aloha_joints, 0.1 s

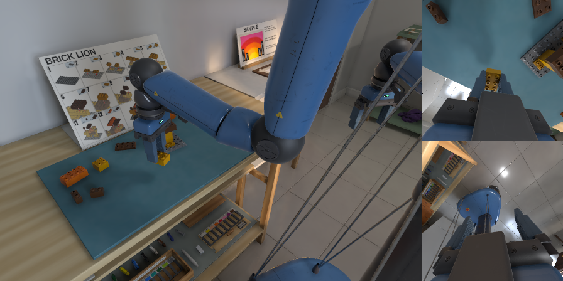R joints 12 -30 132 0 -102 0, 246 -251 92, 0 0 -100, -21 -98 0, 94. L joints 34 -1 107 0 -105 9, 366 408 81, -1 0 -100, 68 -74 -1, 30. Torso joints 806. Camera -216 516 539, 74 -34 -58, -41 -91 2
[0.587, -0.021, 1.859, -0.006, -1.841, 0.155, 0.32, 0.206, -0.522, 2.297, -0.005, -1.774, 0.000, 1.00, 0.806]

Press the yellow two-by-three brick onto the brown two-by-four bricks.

[0.490, 0.052, 1.838, 0.003, -1.891, 0.088, 0.22, 0.208, -0.523, 2.297, -0.004, -1.774, -0.002, 1.00, 0.806]
